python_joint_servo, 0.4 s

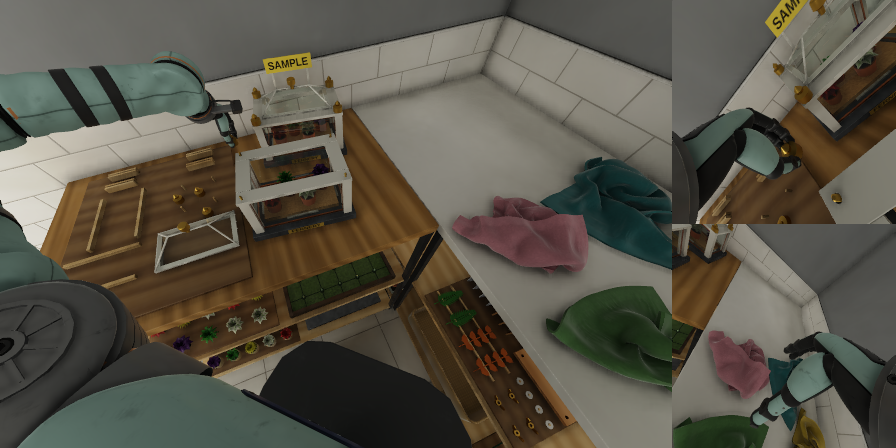R joints -32 113 66 121 120 -77 58, 427 -299 287, 0 0 -100, 98 20 0, 81, tips 13 -10 103, 18 89 104, 3 90 105. L joints 84 98 -81 106 85 -73 93, 528 465 140, 0 0 -100, -83 -56 0, 15, tips 13 -25 104, 20 -54 105, 5 -52 105. Torso joints 204. Base. Head 20 47. Camera 155 28 493, 50 23 -83, 34 -94 -6
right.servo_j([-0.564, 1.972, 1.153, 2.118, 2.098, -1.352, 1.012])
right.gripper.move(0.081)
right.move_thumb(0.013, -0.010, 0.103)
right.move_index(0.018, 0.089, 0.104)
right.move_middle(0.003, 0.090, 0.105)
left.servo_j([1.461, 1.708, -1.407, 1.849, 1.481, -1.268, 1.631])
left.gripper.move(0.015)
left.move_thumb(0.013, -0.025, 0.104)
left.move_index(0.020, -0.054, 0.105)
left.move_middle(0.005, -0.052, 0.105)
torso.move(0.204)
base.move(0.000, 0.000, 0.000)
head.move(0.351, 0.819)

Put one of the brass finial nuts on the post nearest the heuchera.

right.servo_j([-0.564, 1.970, 1.154, 2.119, 2.099, -1.352, 1.012])
left.servo_j([1.580, 1.490, -1.370, 1.857, 1.571, -1.559, 1.887])
left.gripper.move(0.001)
left.move_thumb(0.016, -0.050, 0.094)
left.move_index(0.018, -0.040, 0.100)
left.move_middle(0.004, -0.041, 0.100)
head.move(0.348, 0.820)
